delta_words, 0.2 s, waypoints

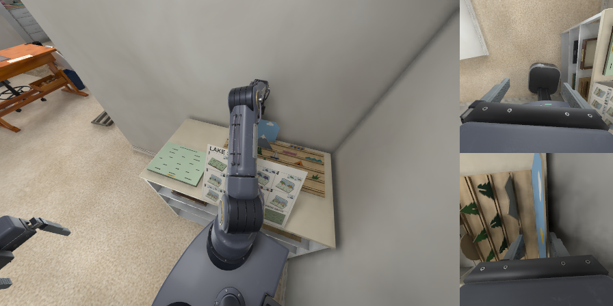R 150 611 722, 2 100 4, 34 -5 94, 54. L -460 436 34, 0 100 0, 53 0 85, 110. Base. Head -58 52. Camera 1589, 0 79 62, 100 0 0

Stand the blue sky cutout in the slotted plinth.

R right 0 tipaway 0 close 40 L tipaway 0
